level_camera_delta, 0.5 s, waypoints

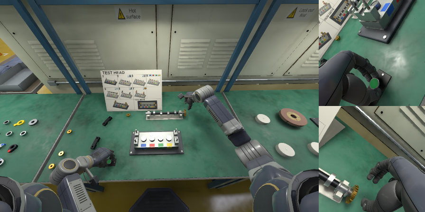R 190 586 517, 0 100 0, -4 0 100, 40, tips 15 19 124, 24 74 126, 6 74 125, -10 40 66, -21 39 60. L -277 686 193, 0 100 0, -48 0 -88, 19, tips 15 -29 124, 24 -62 125, 6 -63 125, -10 -40 61, -21 -40 55. Base. Camera 710, 0 75 66, 100 0 0

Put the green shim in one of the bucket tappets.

Rt500499501i500500500m500500500r500500500l500500500 L500492500500500500485t501495499i499503499m500502499r500499498l500499498 B500500500
